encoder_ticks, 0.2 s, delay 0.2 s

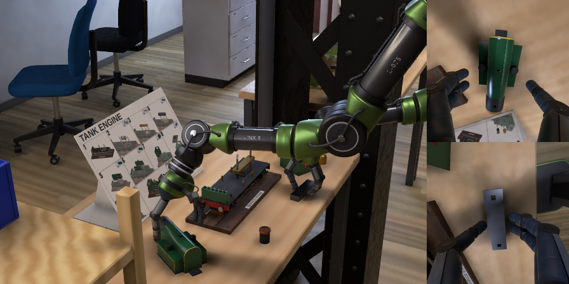R joints -26 -5 85 -27 -48 -135, 450 -79 870, -1 0 -100, -99 10 1, 38, tips 0 -28 145, 12 27 146, -12 27 146. L joints 9 20 65 -35 -62 -118, 614 363 941, 0 1 -100, 49 87 1, 99, tips 0 59 146, 12 -57 147, -12 -58 147. Torso joints 830. Base. Camera -82 1416 1756, 44 -79 -42, -88 -48 -2
1747,1990,3009,1736,1504,514,38,0,-28,145,12,27,146,-12,27,146,2151,2278,2785,1649,1342,704,99,0,59,146,12,-57,147,-12,-58,147,830,0,0,2048

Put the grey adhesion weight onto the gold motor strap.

1748,1993,3002,1735,1508,516,11,0,-20,144,12,21,145,-12,22,145,2151,2296,2702,1634,1399,742,100,0,59,146,12,-58,147,-12,-58,146,830,0,0,2048
